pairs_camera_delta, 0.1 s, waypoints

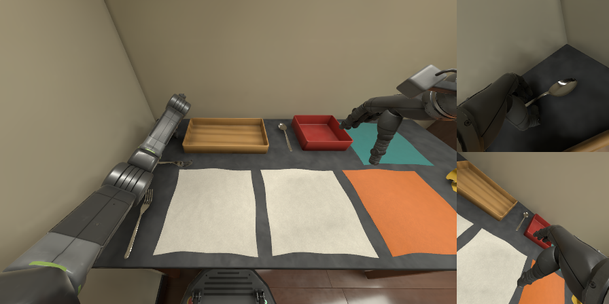R 306 -27 357, 0 68 73, 0 -73 68, 96, tips 15 -12 123, 21 106 124, 4 106 125, -13 107 122, -28 104 102. L -285 -65 723, 0 60 80, 100 5 -4, 13, tips 17 -27 106, 17 -67 107, 6 -43 74, -10 -40 66, -21 -39 60. Base. Head 0 43. Camera 488, 0 -68 -73

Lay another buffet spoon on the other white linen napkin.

R: position x=+0 y=+0 z=+0 rotation rx=+0.1 ry=+0.1 rz=-0.1 thumb thumb_x=+0 thumb_y=+0 thumb_z=+0 | L: position x=+0 y=+0 z=+0 grip=-6 thumb thumb_x=+1 thumb_y=-4 thumb_z=+0 index index_x=+1 index_y=+5 index_z=+0 middle middle_x=+0 middle_y=+0 middle_z=-1 ring ring_x=+0 ring_y=-1 ring_z=-1 little little_x=+0 little_y=+0 little_z=-1 | base forward=-1 left=+0 turn_left=+0.0 | head pan=-0.1 tilt=+0.0
